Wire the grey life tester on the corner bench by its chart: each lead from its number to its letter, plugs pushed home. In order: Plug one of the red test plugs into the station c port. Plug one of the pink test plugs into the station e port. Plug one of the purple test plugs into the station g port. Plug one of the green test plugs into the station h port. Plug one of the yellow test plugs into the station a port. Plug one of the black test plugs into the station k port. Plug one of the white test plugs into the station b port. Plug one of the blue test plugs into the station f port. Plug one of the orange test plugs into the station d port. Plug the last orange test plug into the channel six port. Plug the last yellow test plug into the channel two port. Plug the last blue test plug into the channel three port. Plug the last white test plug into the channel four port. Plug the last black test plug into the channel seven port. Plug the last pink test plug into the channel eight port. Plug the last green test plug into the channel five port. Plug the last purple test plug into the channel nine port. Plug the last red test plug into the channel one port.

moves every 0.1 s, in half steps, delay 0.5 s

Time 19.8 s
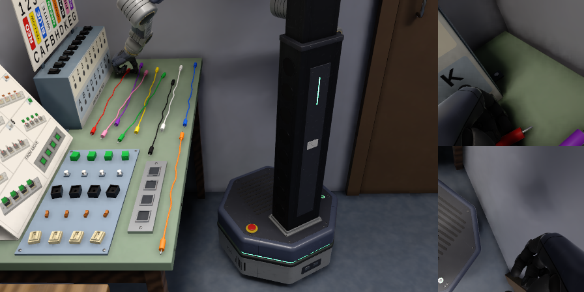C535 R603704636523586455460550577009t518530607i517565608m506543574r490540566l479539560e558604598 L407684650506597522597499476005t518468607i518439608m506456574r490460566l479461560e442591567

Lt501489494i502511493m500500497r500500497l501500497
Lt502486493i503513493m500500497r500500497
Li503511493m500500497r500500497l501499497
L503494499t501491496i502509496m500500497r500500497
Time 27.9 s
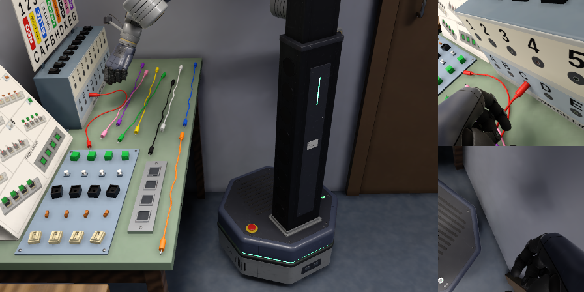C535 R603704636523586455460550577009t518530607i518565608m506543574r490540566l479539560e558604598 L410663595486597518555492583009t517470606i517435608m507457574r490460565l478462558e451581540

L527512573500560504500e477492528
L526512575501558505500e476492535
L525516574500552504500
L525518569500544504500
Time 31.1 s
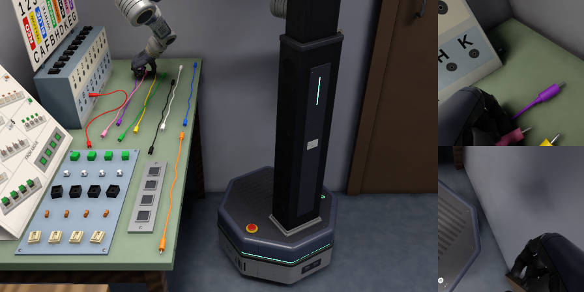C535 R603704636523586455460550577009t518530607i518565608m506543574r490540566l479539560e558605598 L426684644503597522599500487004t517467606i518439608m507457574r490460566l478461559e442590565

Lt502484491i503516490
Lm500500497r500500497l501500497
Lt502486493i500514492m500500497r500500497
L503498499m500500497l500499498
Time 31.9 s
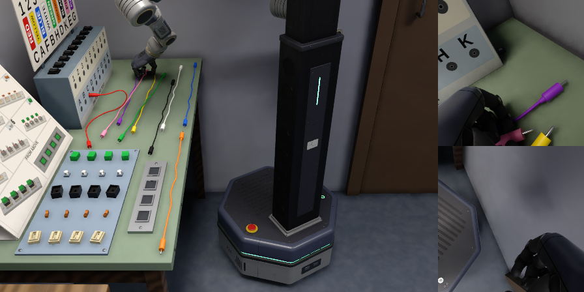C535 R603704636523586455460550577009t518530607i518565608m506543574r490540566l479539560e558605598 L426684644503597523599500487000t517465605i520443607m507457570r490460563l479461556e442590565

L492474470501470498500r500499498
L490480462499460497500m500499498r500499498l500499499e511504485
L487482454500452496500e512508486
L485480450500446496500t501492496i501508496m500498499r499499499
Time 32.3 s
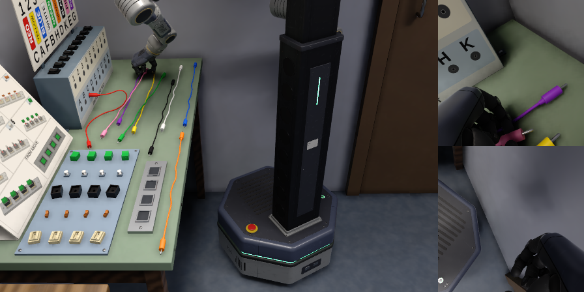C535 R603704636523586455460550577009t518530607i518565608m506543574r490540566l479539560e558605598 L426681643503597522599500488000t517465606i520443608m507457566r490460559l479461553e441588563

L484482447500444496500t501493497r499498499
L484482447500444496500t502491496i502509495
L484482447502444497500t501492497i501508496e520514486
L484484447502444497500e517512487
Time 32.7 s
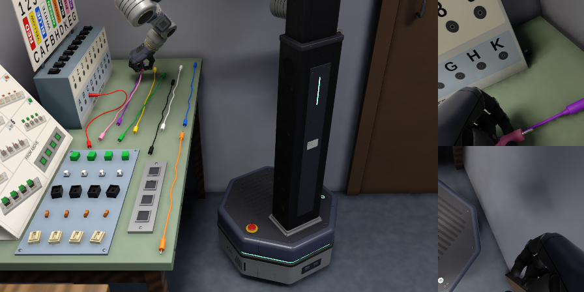C535 R603704636523586455460550577009t518530607i518565608m506543574r490540566l479539560e558604598 L424676637499597523599498513001t517465606i518443608m507456563r490459557l478459551e444589560

L484484447502444497500e519514488
L484482447502444497500e520516489
L484482447504444498500e519514490
L484484447504446498500e517512491
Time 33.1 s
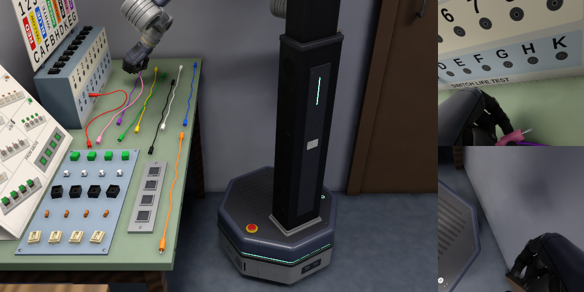C535 R603704636523586455460550577009t518530607i518565608m506543574r490540566l479539560e558604598 L419672625493597522585494553002t517466606i519444608m507455563r490457556l478459551e449593555

L486484448504446498500e516512493
L486486453504448498500
L479500465503458499500
L472516477502468501500
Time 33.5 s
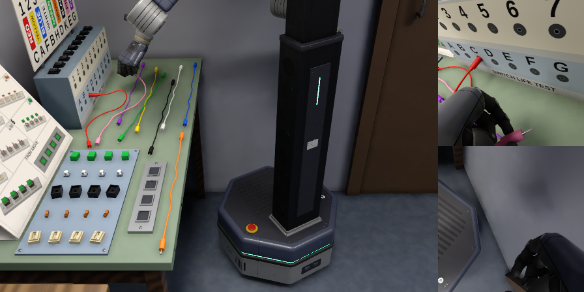C535 R603704636523586455460550577009t518530607i518565608m506543574r490540566l479539560e558604598 L415669615487597520560491580002t517466606i518443608m507455563r490457556l478459551e452595554

L474524490502478501500
L479524497500488500500
L488514500500494500500
L497504501
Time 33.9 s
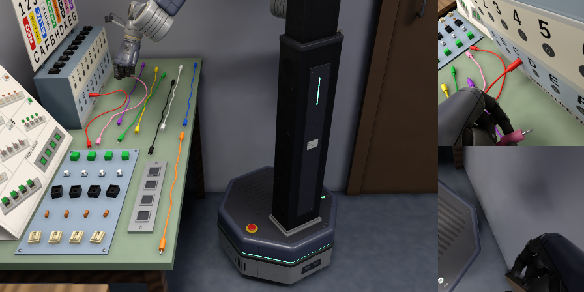C535 R603704636523586455460550577009t518530607i518565608m506543574r490540566l479539560e558604598 L411666603481597517519487597002t517466606i518443608m507455563r490457556l478459551e456599552

hold
hold
hold
hold
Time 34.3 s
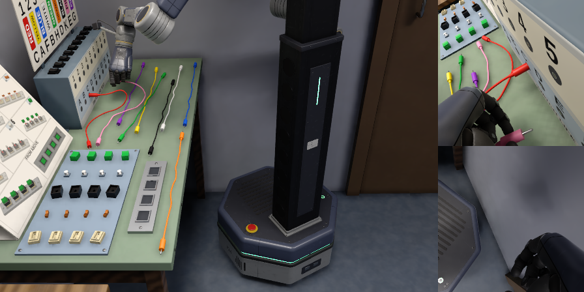C535 R603704636523586455460550577009t518530607i518565608m506543574r490540566l479539560e558604598 L405671601479597514505486599002t517466606i518443608m507455563r490457556l478459551e455600556

L491496500500494500500
L480496498499488502500
L478496499
L479498500502498501500e486490508
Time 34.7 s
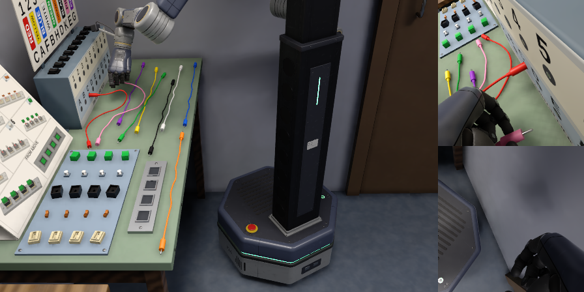C535 R603704636523586455460550577009t518530607i518565608m506543574r490540566l479539560e558604598 L405671601479597514504486599002t517466606i518443608m507455563r490457556l478459551e455601557

L481498501
L484496500500500500500
L487498499500498500500
L487498499500496500500
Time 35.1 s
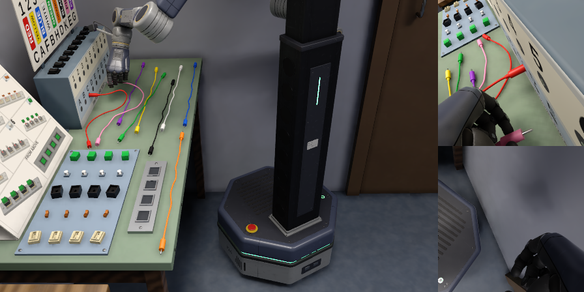C535 R603704636523586455460550577009t518530607i518565608m506543574r490540566l479539560e558604598 L402671601478597513499487599002t517466606i518443608m507455563r490457556l478459551e453600559

L486498501500494500500
L487498502500494500500
L493496501500496500500
L497496498t501492496i502508496
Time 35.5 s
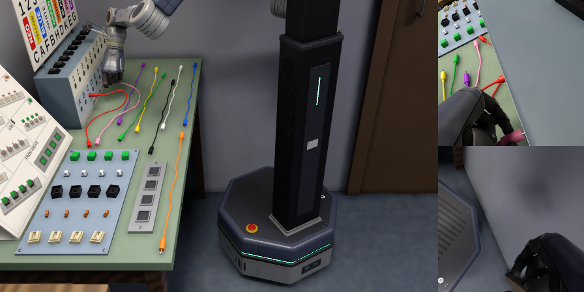C535 R603704636523586455460550577009t518530607i518565608m506543574r490540566l479539560e558604598 L397671601478597513499486599002t517466606i518443608m507455563r490457556l478459551e451599561

Lt501490495i502510495
Lt501489494i502511494
Lt502487493i502513492
Lt503485492i503515491
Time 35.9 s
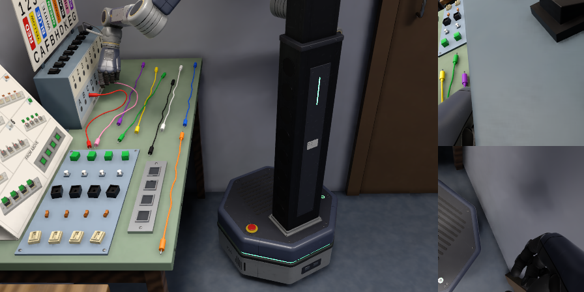C535 R603704636523586455460550577009t518530607i518565608m506543574r490540566l479539560e558604598 L395671601478597512495486599002t516465606i518443608m507455563r490457556l478459551e449598563

L497498501500498500500t505478486i505521484m500501501r500500501
L495498501500496500500t505475483i504524481
L493496501500494500500t505475482i505524481
L493496501500494500500m500500499r500500499
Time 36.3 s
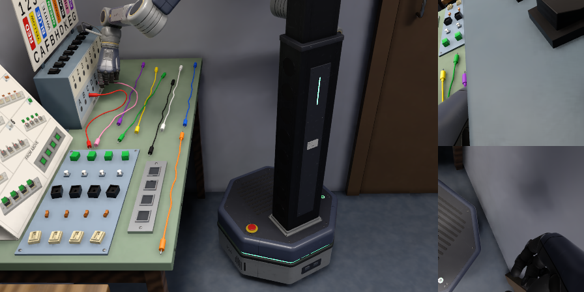C535 R603704636523586455460550577009t518530607i518565608m506543574r490540566l479539560e558604598 L394671601478597512494486599001t515465606i518443608m507455563r490457556l478459551e449598563

L491496500500494500500
L488496500500494500500
L484496500500492500500
L483496502500492500500
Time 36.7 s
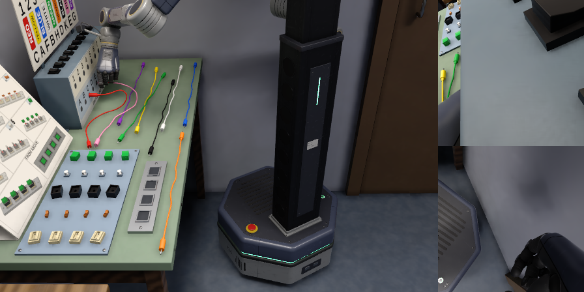C535 R603704636523586455460550577009t518530607i517565608m506543574r490540566l479539560e558604598 L394671601478597512492486599000t515464606i519444608m507455563r490457557l478459551e449598564

L479496500500490500500
L479496500500490500500
L479496500
L482496499501498503500
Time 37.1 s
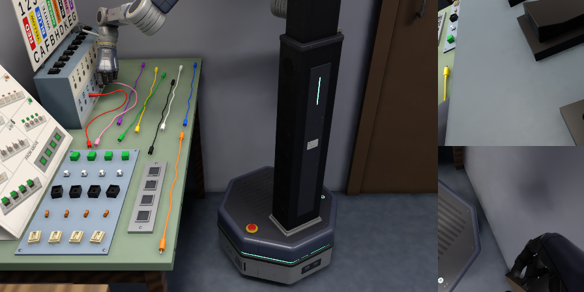C535 R603704636523586455460550577009t518530607i518565608m506543574r490540566l479539560e558604598 L393671601479597511487486598000t513463605i519443608m507455562r490457556l478459551e448598567

hold
hold
L494498499t507484491i504518489
L504498500t502496498i501505498
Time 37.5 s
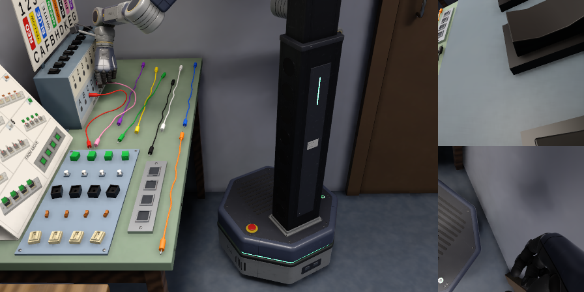C535 R604704636523587455460550577009t518530607i518565608m506543574r490540566l479539560e558604598 L391671601479597509480487597000t512463605i519443608m507455562r490457556l478459551e446597569

L507500499t500501500i500499500
L507498499t499502500i500498500
L514486499t500503500i500497500e501496487
L526472499501504498500t500505500i499495499m500500501r500500501l500500501e502494476
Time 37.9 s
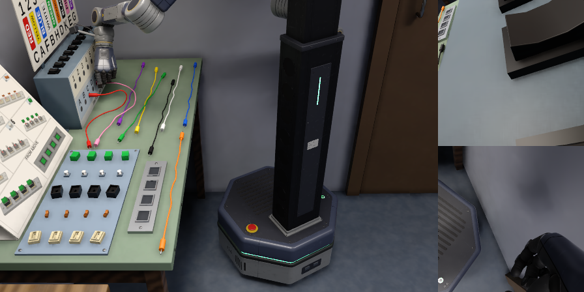C535 R604704636523587455460550577009t518530607i518565608m506543574r490540566l479539560e558604598 L391671601478597509479486597000t511463605i519443608m507455562r490457556l478459551e447597569

L536464497498512499500t503505501i499494499m500501506r500502504l500500503
L543464497497522501500t504504501m500501508r500501503l500501503
L550468505497536501500t505502501i500499500m500501507r500502506l501502505
L554476519496548500500m499500506l500501503
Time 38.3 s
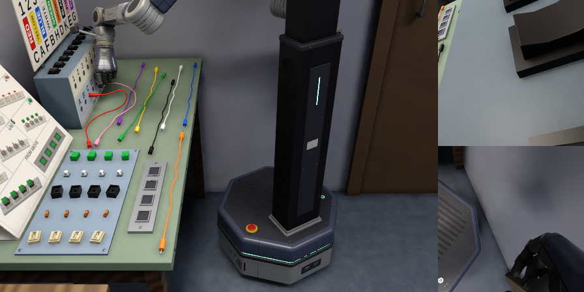C535 R603704636523586455460550577009t518530607i518565608m506543574r490540566l479539560e558604598 L392671601478597509480486597002t511465606i518441609m507455562r490457556l478459551e447597567

L545490542495556501500t502500500r500500504l500500503e502492485
L532504562495558501500r500500502l500500502e486488504
L523510573496560502500r500500502e480488519
L521512576496560502500r500500502l501500501e481490521
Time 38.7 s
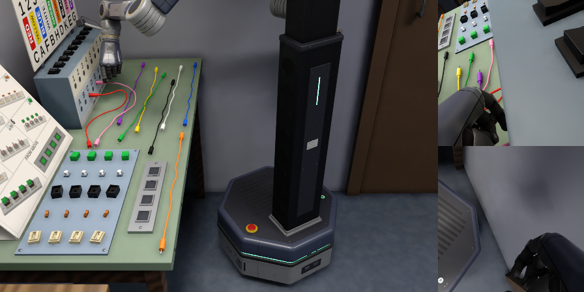C535 R603704636523586455460550577009t518530607i518565608m506543574r490540566l479539560e558604598 L400663601479597511492487599010t515471606i517435608m507457569r490459559l478459554e451597559

L522512575495560504500m500500501l501500501e480490523
L522512575497560505500r500500501e480488523
L522510575500562504500l500501501e480486523
L522512575498562503500e479486525
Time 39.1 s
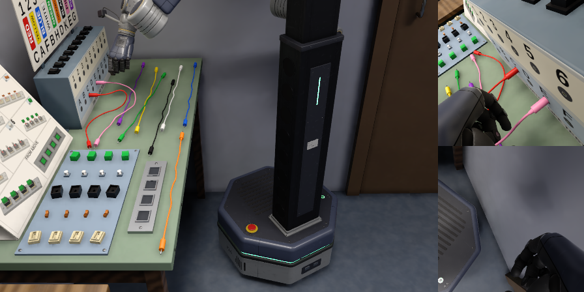C535 R603704636523586455460550577009t518530607i518565608m506543574r490540566l479539560e558604598 L409662612484598515533491594010t517471607i518435608m506457573r490459564l478460558e449595559

L524514576499560506500e480486528
L524514578499558506500e482488531
L523516577500554504500e485492535
L523518573501546503500e488496537
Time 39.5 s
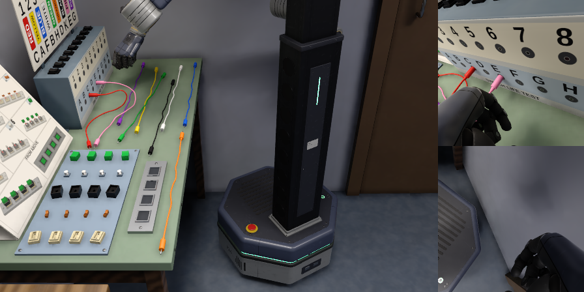C535 R603704636523586455460550577009t518530607i518565608m506543574r490540566l479539560e558604598 L413665628489598519572495570010t517471606i518435608m506457574r490460566l479460559e445593564

L519516559501534503500e494498535
L513512542501522503500e499502527
L509506521e499502513
L504500505502502501500
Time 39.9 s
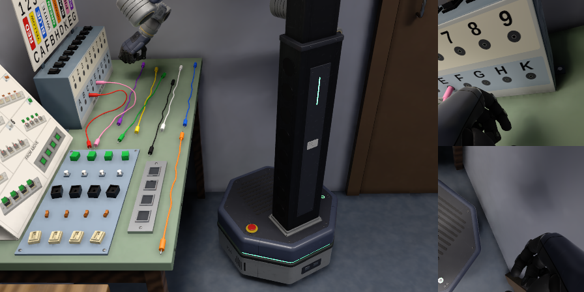C535 R603704636523586455460550577009t518530607i518565608m506543574r490540566l479539560e558604598 L418669645494598521595499531010t517471606i518435608m506457574r490460566l478461560e441591572

hold
hold
L501508505500502500500
L501520514500506500500
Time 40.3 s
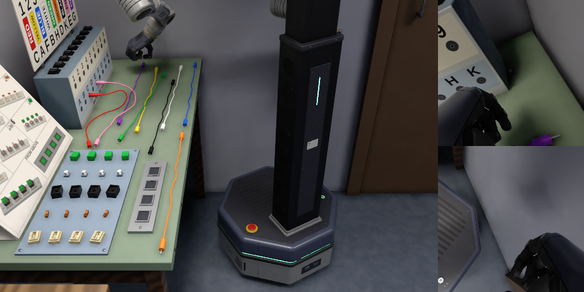C535 R603704636523586455460550577009t518530607i518565608m506543574r490540566l479539560e558604598 L421673657498598522600500509010t517471606i518435608m506457574r490460566l478461560e440591578

L500528521500508500500
L500530521500510500500
L501528514502508501500
L502524508502504501500e504506514
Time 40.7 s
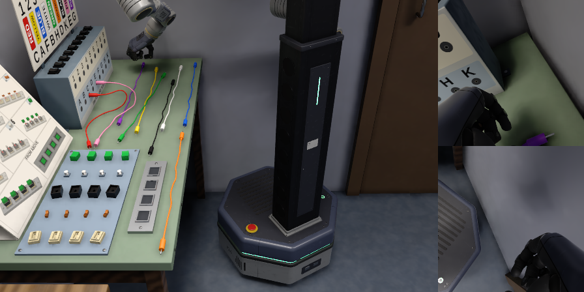C535 R603704636523586455460550577009t518530607i518565608m506543574r490540566l479539560e558604598 L421673657498597522600501509010t517471606i518435608m506457574r490460566l478461560e440591578

L502522504
L502518501
L503510499500500500500
hold
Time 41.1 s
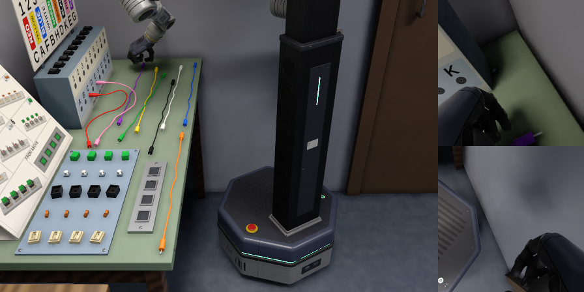C535 R603704636523586455460550577009t518530607i518565608m506543574r490540566l479539560e558604598 L421679662499598522600500502010t517471606i518435608m506457574r490460566l478461560e441594582

hold
Lt500495500i500505500
hold
Li500505500
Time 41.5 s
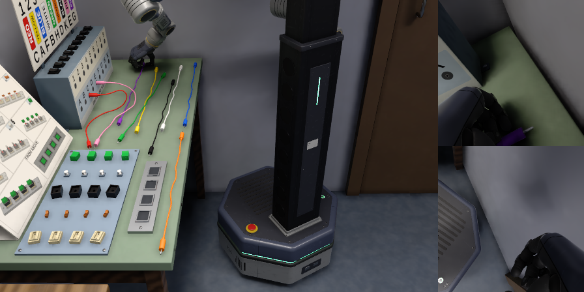C535 R603704636523586455460550577009t518530607i518565608m506543574r490540566l479539560e558604598 L421684662499597523600500501010t517471606i518435608m506457574r490460566l478461560e442595584

Li501505500
L502500501i501505500
Lt500502500i500501499
Lt501497498i501505497m500500499r500500499l501500499
Lt502490495i502509494m500500497r500500497l501500497
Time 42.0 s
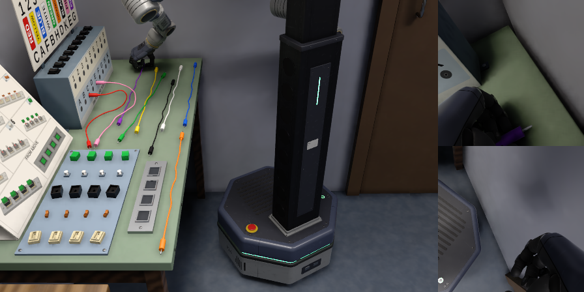C535 R603704636523586455460550577009t518530607i518565608m506543574r490540566l479539560e558604598 L421684662499597523600500501004t517467606i518439608m506457574r490460566l478461560e442595584

Lt502486493i503513492
Lt501489494i501510494m500500497r500500497l501500497
L501498498t500493497i501507497m500500497r500500497l501499497
Lt500495499i501506499m500500497r500500497
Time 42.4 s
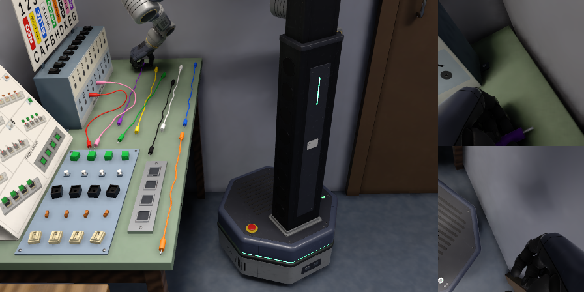C535 R603704636523586455460550577009t518530607i518565608m506543574r490540566l479539560e558604598 L421684662499597523600500501003t517467606i518441608m506457574r490460566l478461560e442595584

L501490498m500500497r500500497l500500498
L501478498t501494497i501507497m500500497r500500497l500500498
L500468496500494500500t501494497i501506496m500500497l500500498
L499468486501486498500m500500497r500499498l500499498
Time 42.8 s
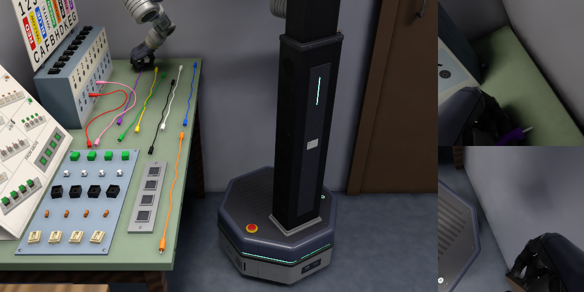C535 R603704636523586455460550577009t518530607i518565608m506543574r490540566l479539560e558604598 L421684663499597523600500501000t518465605i519443606m506457571r490460563l479461557e442595584

L499474474499474497500e499498490
L496478463499462497500m500499498r500499499l500499499e503504490
L493480457502452497500e509510489
L492480449503446495500m500499499r499499499l500499499e512514486
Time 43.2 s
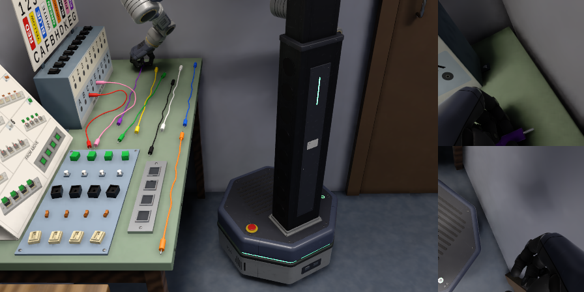C535 R603704636523586455460550577009t518530607i518565608m506543574r490540566l479539560e558604598 L421681662499597523600500502001t517465606i518443608m506457566r490460559l479460553e441594583

L491480447501444494500e512514486
L490480446500444496500e513514489
L490480446502442497500r500498499e513514489
L491480444503442495500e512514486
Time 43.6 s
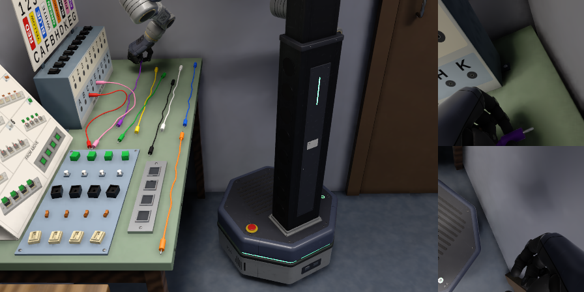C535 R603704636523586455460550577009t518530607i518565608m506543574r490540566l479539560e558604598 L419676656496597522597498524001t518465606i518443608m506456564r490459557l479459551e442594580

L490480446505442496500e512512486
L491480447504442498500e513512489
L491480447504444498500e513510489
L491480447504446498500e511510488
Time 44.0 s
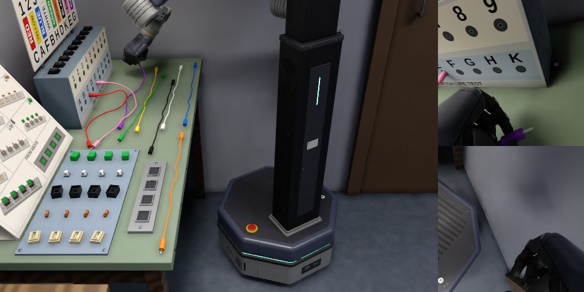C535 R603704636523586455460550577009t518530607i518565608m506543574r490540566l479539560e558604598 L417672645491597521578494562001t518465606i518443608m506455563r490458556l478458551e445598576

L486490455504450498500e508508493
L479508468503458499500
L474520481502470501500
L474524492502482501500
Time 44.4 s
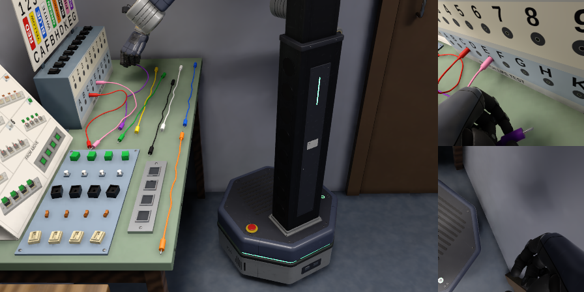C535 R603704636523586455460550577009t518530607i518565608m506543574r490540566l479539560e558604598 L414668633485597519544490589001t518465606i518443608m506455563r490457556l478458551e448600573

L482518499500490500500
hold
L500500500502500501500
hold
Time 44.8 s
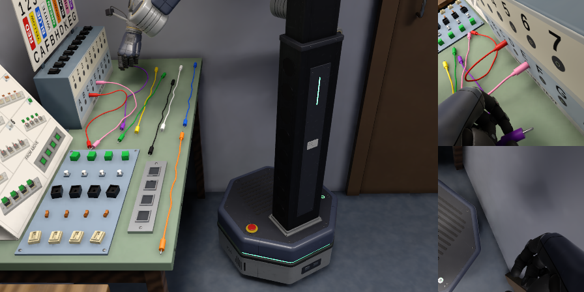C535 R603704636523586455460550577009t518530607i518565608m506543574r490540566l479539560e558604598 L409668624480597515511487599001t518465606i518443608m506455563r490457556l478458551e449602574

hold
L503498499
hold
L498498499499498502500
